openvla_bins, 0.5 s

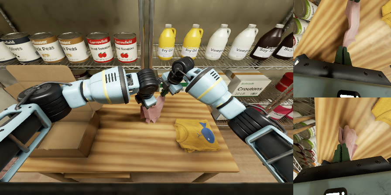R 94 -21 640, -28 53 80, 52 78 -33, 3. L -13 32 590, -7 43 90, 52 79 -33, 2. Base. Head 0 44. Camera 1429, 0 -72 -69

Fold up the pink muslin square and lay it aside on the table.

136 110 147 146 145 160 1 131 100 158 146 145 160 11 128 128 128 128 128
